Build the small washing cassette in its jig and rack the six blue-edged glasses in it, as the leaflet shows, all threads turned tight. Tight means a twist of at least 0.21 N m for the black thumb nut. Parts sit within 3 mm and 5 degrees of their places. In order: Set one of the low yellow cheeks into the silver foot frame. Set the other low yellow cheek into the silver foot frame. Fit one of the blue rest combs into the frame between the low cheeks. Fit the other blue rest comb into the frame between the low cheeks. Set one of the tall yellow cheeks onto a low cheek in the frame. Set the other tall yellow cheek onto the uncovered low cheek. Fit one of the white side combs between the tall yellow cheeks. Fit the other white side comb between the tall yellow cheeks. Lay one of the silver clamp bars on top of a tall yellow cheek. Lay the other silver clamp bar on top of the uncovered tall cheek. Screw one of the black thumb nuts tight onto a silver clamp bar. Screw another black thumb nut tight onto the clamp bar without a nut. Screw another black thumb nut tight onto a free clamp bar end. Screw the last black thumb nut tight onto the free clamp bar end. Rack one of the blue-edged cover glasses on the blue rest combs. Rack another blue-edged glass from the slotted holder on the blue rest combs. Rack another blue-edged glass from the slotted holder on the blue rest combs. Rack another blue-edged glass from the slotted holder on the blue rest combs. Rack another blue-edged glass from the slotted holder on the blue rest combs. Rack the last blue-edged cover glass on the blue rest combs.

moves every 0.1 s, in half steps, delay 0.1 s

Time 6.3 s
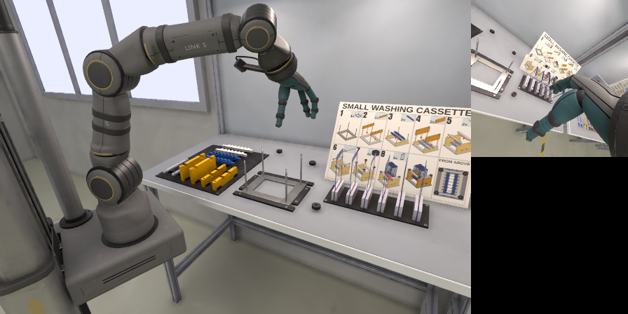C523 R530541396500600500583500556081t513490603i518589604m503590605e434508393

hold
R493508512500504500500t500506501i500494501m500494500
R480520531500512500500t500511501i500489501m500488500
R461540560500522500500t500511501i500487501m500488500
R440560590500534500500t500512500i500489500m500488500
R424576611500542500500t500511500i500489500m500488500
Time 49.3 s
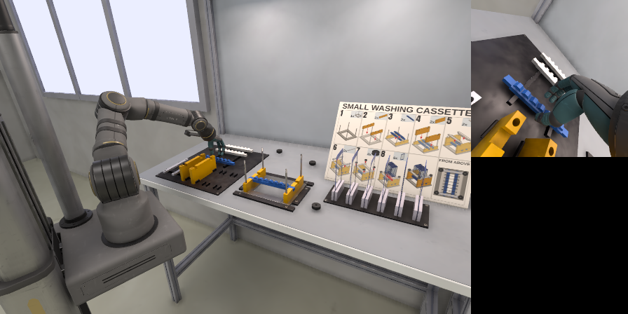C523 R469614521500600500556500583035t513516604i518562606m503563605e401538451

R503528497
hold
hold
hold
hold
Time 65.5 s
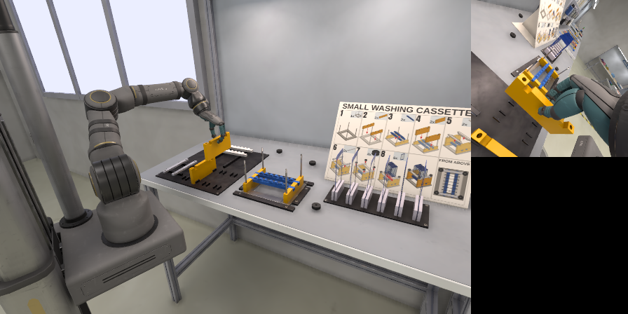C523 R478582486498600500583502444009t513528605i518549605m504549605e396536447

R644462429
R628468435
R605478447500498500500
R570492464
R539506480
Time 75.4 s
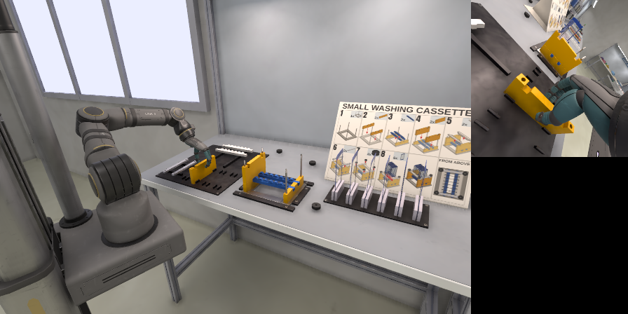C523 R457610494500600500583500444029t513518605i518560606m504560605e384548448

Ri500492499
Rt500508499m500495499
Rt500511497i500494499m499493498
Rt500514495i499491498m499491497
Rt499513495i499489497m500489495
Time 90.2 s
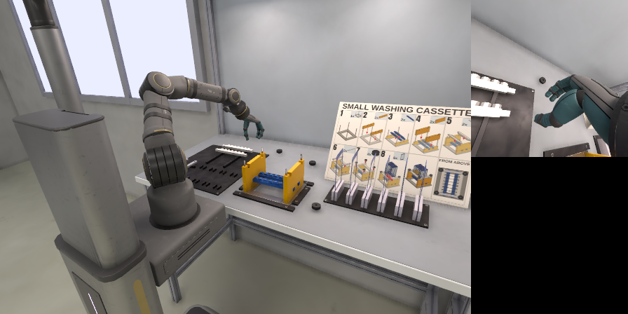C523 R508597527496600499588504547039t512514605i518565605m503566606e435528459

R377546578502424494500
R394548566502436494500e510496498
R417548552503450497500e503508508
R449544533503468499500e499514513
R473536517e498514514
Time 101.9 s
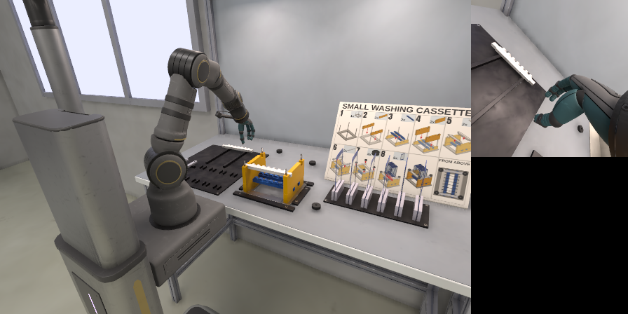C523 R502596519497600500555502583040t513513605i517565606m504566606e468512427

R457548667
R462548651502502496500
R468550626502502496500
R479548589
R490542550
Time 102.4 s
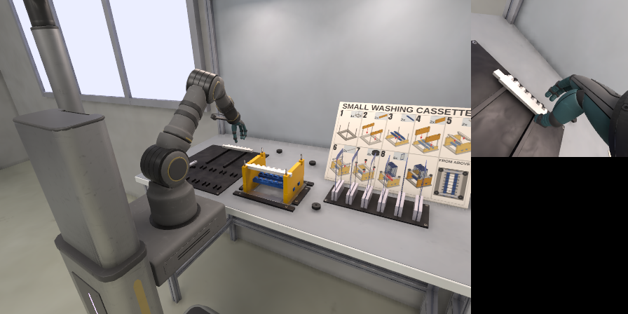C523 R494606549499600499556501583040t513513605i517565606m504566606e473527452

R497530523
R502518505
R502510501
hold
hold
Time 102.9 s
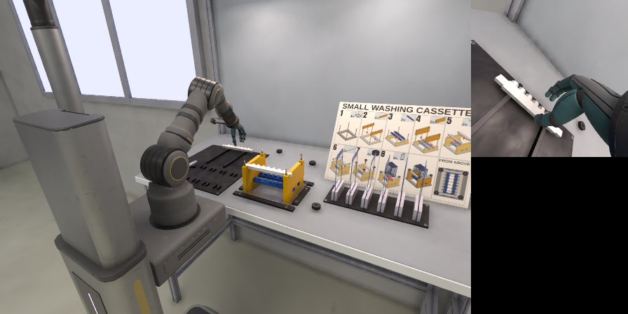C523 R493611553500600500556500583040t513513605i517565606m504566606e472534458

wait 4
R502498496
hold
hold
R501498498
hold
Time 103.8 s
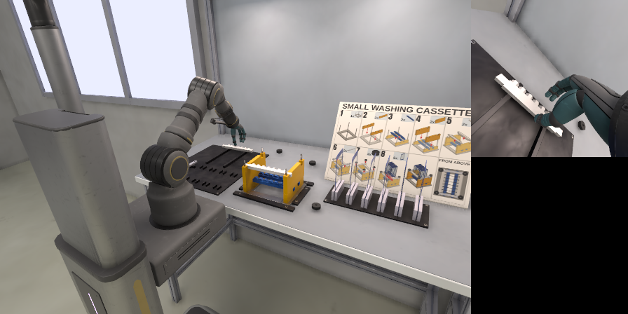C523 R493611553500600500556500583040t513513605i517565606m504566606e472533458

hold
R501518498
R501534498
R501544498
R501540498
R501528498
hold
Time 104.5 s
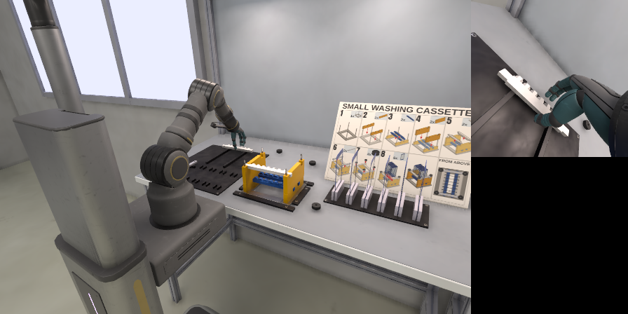C523 R493616553500600500556500583040t513513605i517565606m504566606e472535459

hold
hold
hold
Rt501507500i500495500m499494500
Rt501514500i500490500m499490500
hold
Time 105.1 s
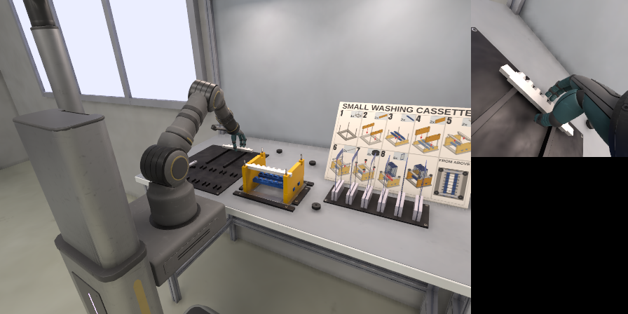C523 R493618553500600500556500583038t513515605i517564606m504565606e471536460

hold
Rt501507499i500496499m501496499
Rt501511498i500494498m501494498
Rt501514496i501493497m501492497
Rt501517495i501492497m500491497
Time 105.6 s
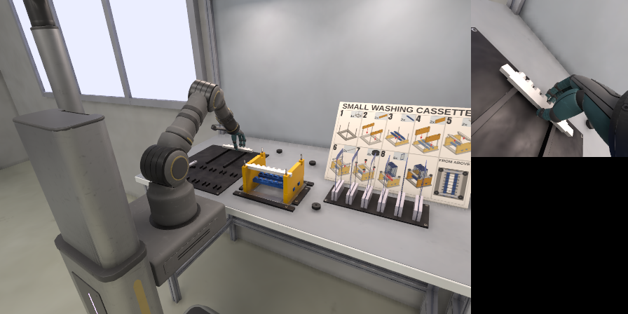C523 R493618553500600500556500583022t514523605i518557606m504557606e471536460

Rt500518495i500490497m500490497
Rt500519494i499489497m500489496
hold
hold
R500482500
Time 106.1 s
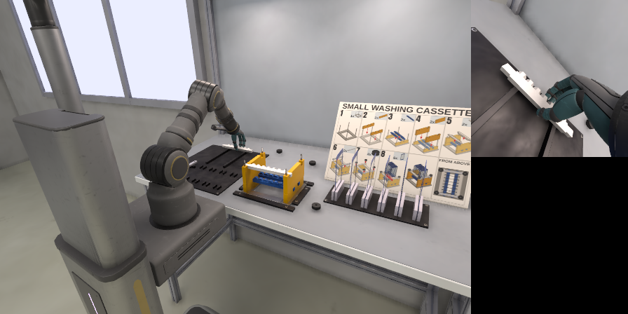C523 R493618553500600500556500583020t514524605i518557605m504556605e471536460

R500464500
R500446500
R501440498
R503448499
R503458499
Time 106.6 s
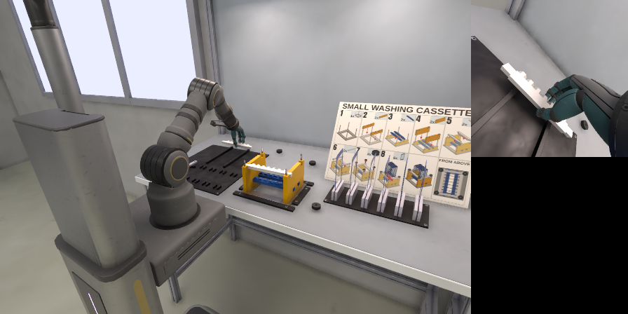C523 R493612553500600500556500583020t514524605i518557605m504556605e471534458

hold
hold
R501494498
hold
hold
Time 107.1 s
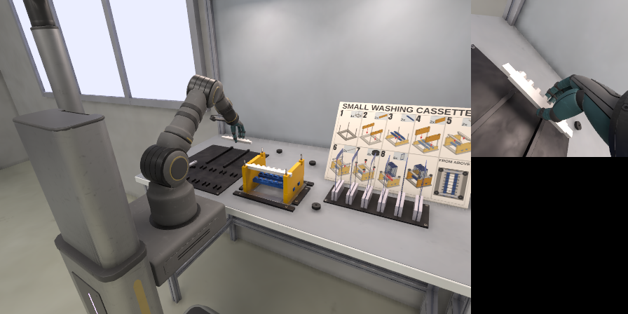C523 R493607553500600500556500583020t514524605i518557605m504556605e471532457

hold
R505494487500512500500e498492495
R511490474500526500500e491484492
R519484456500548500500
R527480442500564500500
R532476429500576500500
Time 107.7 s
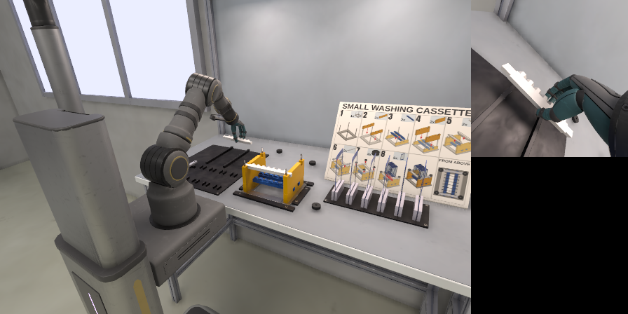C523 R494606550500600500565500576020t514524605i518557605m504556605e470530456

R536472422500582500500
R536470420499586502500
R536470420499586502500
R536472420499588502500
R535472419497586501500
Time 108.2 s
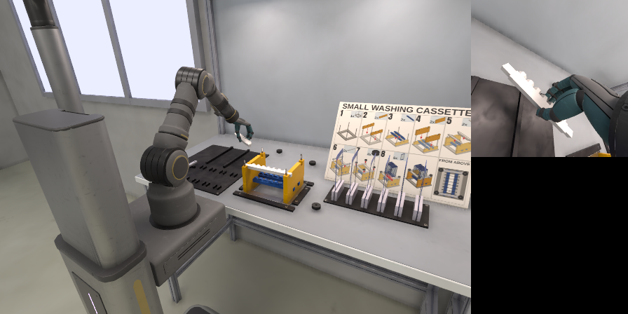C523 R501601536499600500594501533020t514524605i518557605m504556605e464524453

R535472419497588501500
R535472419497586501500
R535474419497586501500
R535472419500586500500
R535474419500586500500
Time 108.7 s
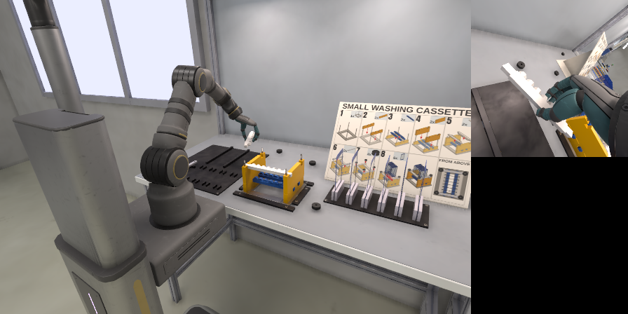C523 R507596521498600501597502477020t514524605i518557605m504556605e463523452

R535472419500588500500e521504496
R535474419499586502500
R535472419499586502500
R535472419499586502500
R535472419500586500500
